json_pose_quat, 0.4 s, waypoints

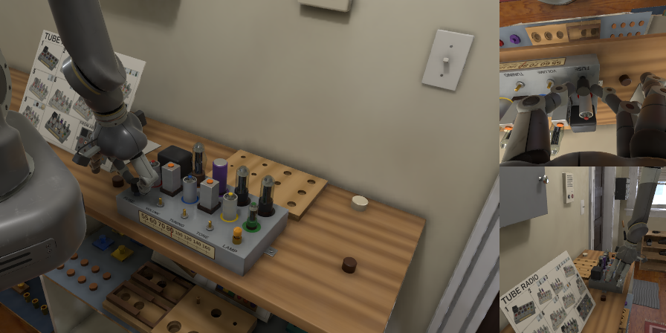R 370 261 89, 24 10 -96, -21 98 5, 28, tips 0 -27 175, 30 106 170, 0 24 178, -30 106 170. Base. Camera 53 -463 610, 57 63 -52, 77 -63 7
{"arm": {"position": [0.370, 0.261, 0.089], "rotation": [0.127, -0.101, 0.986, 0.036], "gripper": 0.028, "thumb": [0.000, -0.027, 0.175], "index": [0.030, 0.106, 0.170], "middle": [0.000, 0.024, 0.178], "ring": [-0.030, 0.106, 0.170]}, "base": [0.000, 0.000, 0.000]}

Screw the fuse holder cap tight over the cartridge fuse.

{"arm": {"position": [0.371, 0.260, 0.090], "rotation": [0.105, -0.411, 0.902, 0.079], "gripper": 0.029, "index": [0.030, 0.123, 0.158], "middle": [0.000, 0.025, 0.178], "ring": [-0.030, 0.123, 0.158]}}
